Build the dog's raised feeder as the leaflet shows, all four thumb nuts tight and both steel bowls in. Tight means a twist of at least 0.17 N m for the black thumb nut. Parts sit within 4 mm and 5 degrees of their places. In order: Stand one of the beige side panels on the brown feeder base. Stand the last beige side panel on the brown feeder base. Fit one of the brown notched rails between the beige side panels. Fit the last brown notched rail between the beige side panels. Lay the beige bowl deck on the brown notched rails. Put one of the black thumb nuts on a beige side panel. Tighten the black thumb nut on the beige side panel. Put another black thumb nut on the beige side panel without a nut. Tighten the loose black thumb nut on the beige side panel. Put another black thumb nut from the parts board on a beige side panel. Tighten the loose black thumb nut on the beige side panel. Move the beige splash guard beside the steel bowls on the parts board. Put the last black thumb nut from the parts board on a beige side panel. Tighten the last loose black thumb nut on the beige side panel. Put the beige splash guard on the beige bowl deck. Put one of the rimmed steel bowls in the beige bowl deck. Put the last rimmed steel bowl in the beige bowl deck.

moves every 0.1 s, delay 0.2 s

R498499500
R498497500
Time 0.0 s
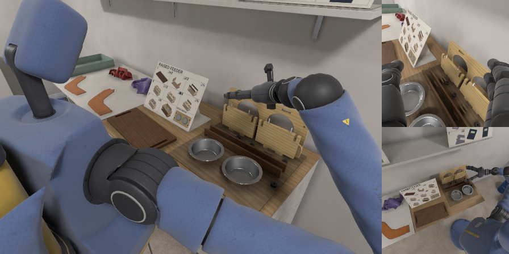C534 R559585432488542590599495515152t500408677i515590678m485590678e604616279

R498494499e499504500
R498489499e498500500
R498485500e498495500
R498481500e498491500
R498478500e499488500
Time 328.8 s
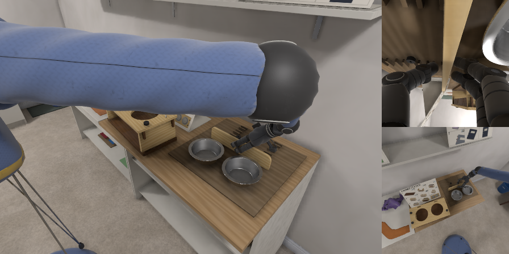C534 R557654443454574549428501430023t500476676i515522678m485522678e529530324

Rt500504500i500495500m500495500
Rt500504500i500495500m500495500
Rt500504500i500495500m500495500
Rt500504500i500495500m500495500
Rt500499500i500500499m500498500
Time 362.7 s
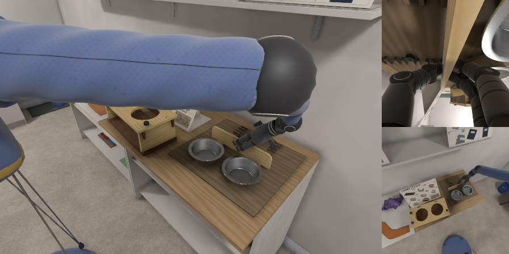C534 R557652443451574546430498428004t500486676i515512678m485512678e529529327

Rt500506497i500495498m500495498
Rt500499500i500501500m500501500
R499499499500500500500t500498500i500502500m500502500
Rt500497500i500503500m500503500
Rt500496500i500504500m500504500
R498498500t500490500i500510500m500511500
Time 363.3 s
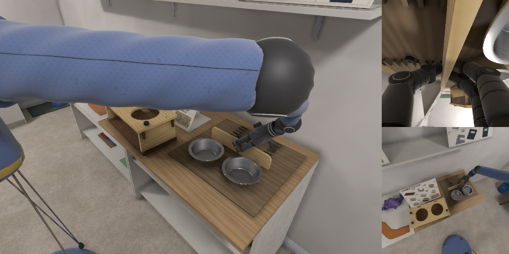C534 R557653443450573546430498428008t500484677i515514678m485514679e529530328

Rt500492500m500509500
Ri500506500
hold
hold
hold
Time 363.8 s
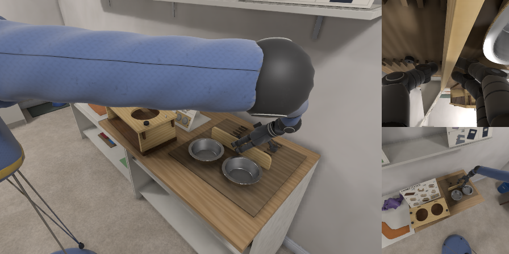C534 R557653443450573546430498428027t500474677i515524678m485524679e529530328

R502488497
R504476494e500487499
R506466492
R505463492
R503467495
R500476499
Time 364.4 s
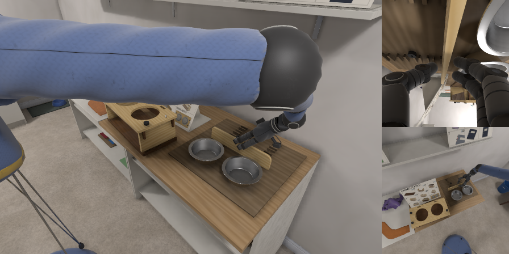C534 R559646441451573547430498429028t500474677i515524678m485524679e529525325

R499487500
hold
hold
hold
hold
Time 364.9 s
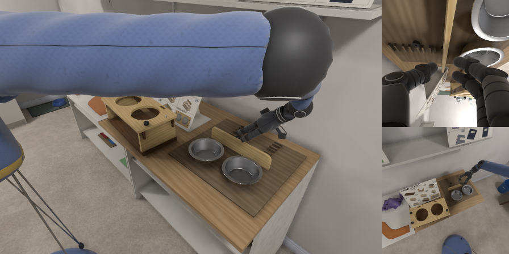C534 R561635440451574546430498428028t500474677i515524678m485524679e529520323

hold
Rt500497501i500504501m500503500
Rt500482506i500519505m500519505
Rt500462506i500543505m500539505
Rt500443500i500551501m500556500
Rt500452495i500547495m500544496
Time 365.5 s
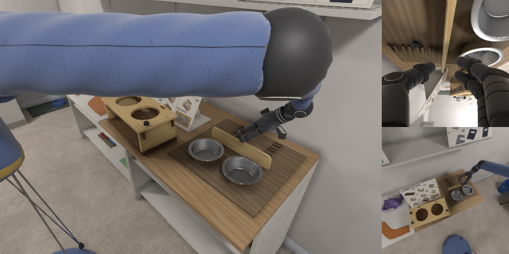C534 R561636440450573546430498428048t500464680i515535682m485535682e529520323

Rt500473495m500529494
Rt500487496i500514496m500514496
Rt500494498i500505498m500507498
Rt500496498
hold
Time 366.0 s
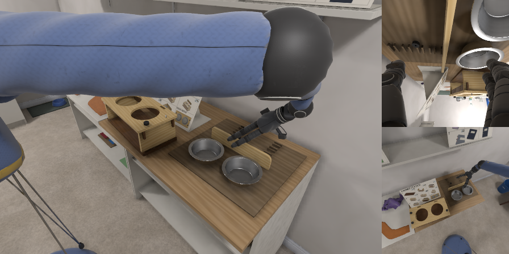C534 R560636440450573546430498428152t500409677i515589679m485589679e529520323

hold
Rt500501500
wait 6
Rt500509500i500491500m500492500
Rt500512500i500487500m500488500
Rt500512500i500488500m500489500
Rt500509500i500489500m500490500
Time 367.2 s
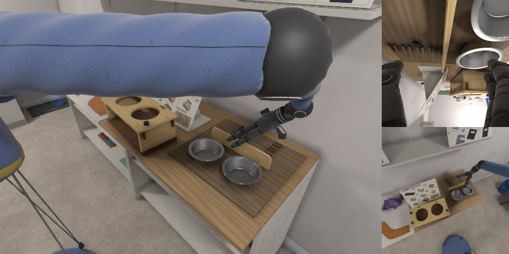C534 R561636440450573546430498428152t500410677i515588678m485589678e529520323

Rt500507500i500488500m500489500
Rt500506500i500488500m500490500
Rt500506500i500489500m500490500
Rt500507500i500488500m500490500
Rt500507500i500488500m500489500
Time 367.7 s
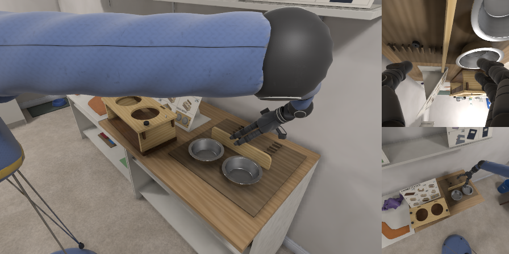C534 R561636440450573546430498428120t500426677i515567678m485570679e529520323

Rt500508500i500488500m500489500
Rt500508500i500488500m500489500
Rt500509500i500488500m500489500
Rt500509500i500488500m500489500
Rt500509500i500488500m500488500
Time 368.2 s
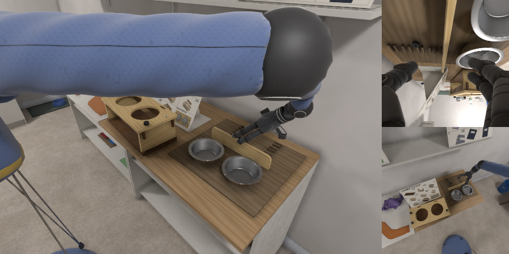C534 R561636440450573546430498428093t500437677i515550678m485554679e529520323

Rt500509500i500488500m500488500
Rt500511500i500489500m500488500
Rt500511500i500495500m500488500
Rt500512500i500496500m500494500
Rt500512500m500495500
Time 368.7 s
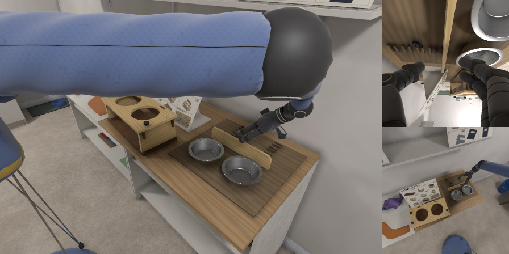C534 R561636440450573546430498428062t500451677i515533678m485537679e529520323

Ri500499500m500498500
Rt500506498i500494498m500493498
Rt500504500i500499500m500499500
R500493498t500506498i500496499m500496499
R504484494500501500500t500512497i500493498m500492498
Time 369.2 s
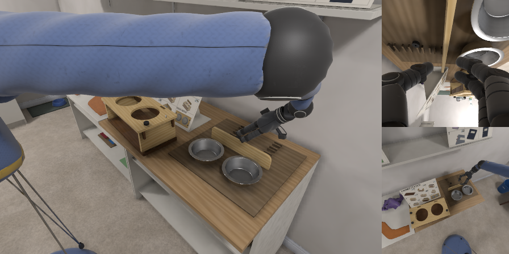C534 R561636440450573546430498428040t500466677i515528678m485529678e529520323

R506480491500502499500t500501500i500502500m500501500
R506482490500502498500i500504501
R502495495
R496514502
R492524508500500500500
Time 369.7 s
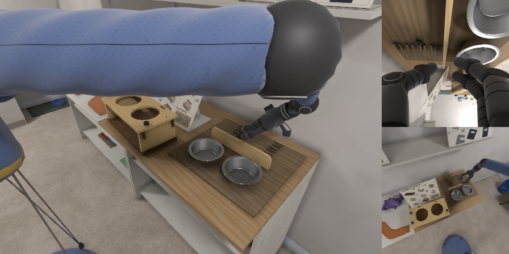C534 R563629437452574547429499430031t500472676i515526677m485526677e529517318

R493522507
R495512504m500501500
hold
hold
hold
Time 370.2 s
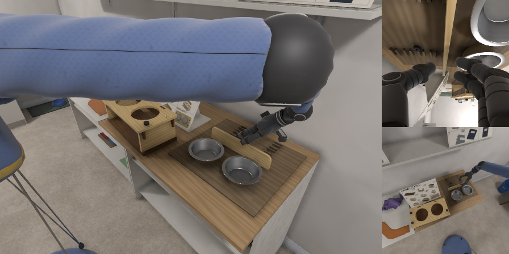C534 R561639439453574547429499430035t500470676i515528678m485528678e529522321

hold
hold
hold
R496508502501500499500
R493518505
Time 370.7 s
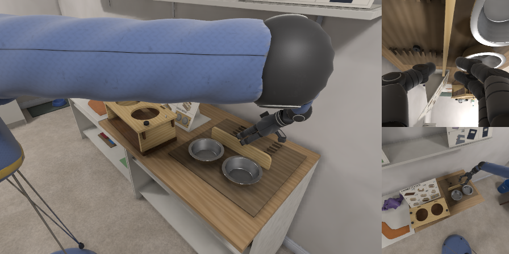C534 R561639439453574548428499430036t500470676i515528678m485529678e529522321

R492525506501501499500
R492524507
R493521506
R494516505
R495508502
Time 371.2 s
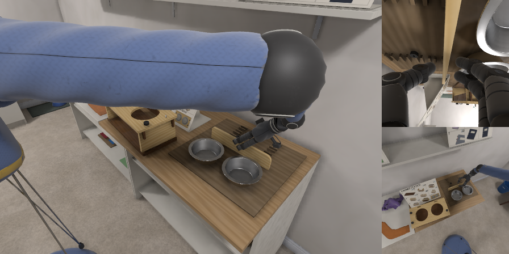C534 R559648442454574549428501430036t500470676i515528678m485529678e529527323

hold
hold
Rt500503500i500496500m500496500
R499498500t500504500
Rt500504500i500495500m500495500
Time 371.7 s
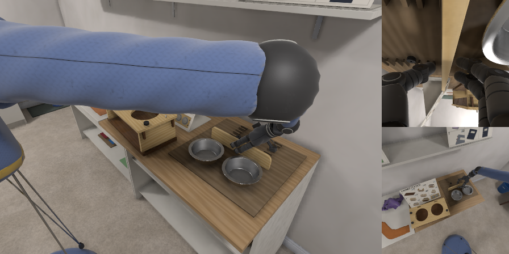C534 R557653443454574549428501431036t500470676i515528678m485529678e529530324

Rt500504500i500495500m500495500
Rt500504500i500496500m500496500
Rt500504500i500495500m500496500
Rt500504500i500496500m500495500
Rt500504500i500496500
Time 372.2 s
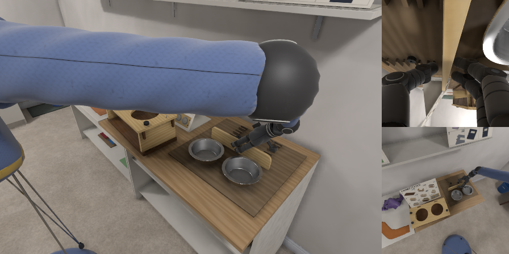C534 R557653443454574549428501431024t500476676i515522678m485522678e529530324

Rt500504500i500495500m500495500
Rt500504500m500495500
Rt500504500i500495500m500495500
Rt500504500i500495500m500495500
Rt500504500i500495500m500495500
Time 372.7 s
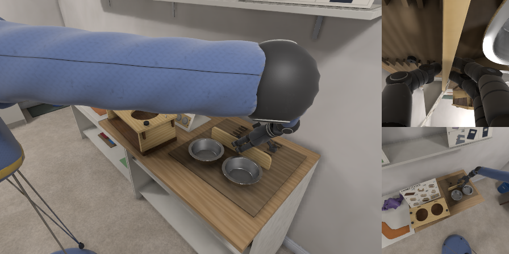C534 R557653443454574549428501431011t500482676i515516678m485516678e529530324

Rt500504499i500497499m500497499
Rt500513494i500490495m500491495
Rt500522489i500484492m500484492
Rt500523488i500482492m500482492
Rt500523488i500482492m500482492
hold
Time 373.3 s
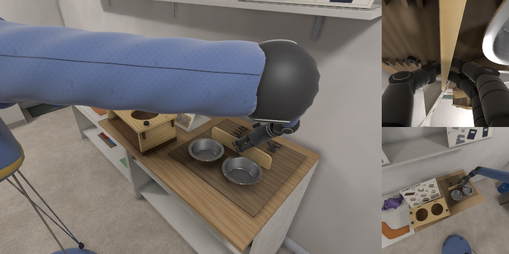C534 R557653443454574549428501431005t500485676i515512678m485512677e529530324

hold
R499494500
R498489500
R498482500500500500500
R499477499e499490500
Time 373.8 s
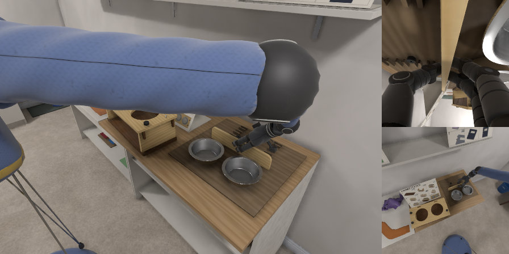C534 R557653443454574549428501431004t500486676i515512678m485512677e529530324

R499471499e501486499
R499467499
R499471500
R498479500
R498488500
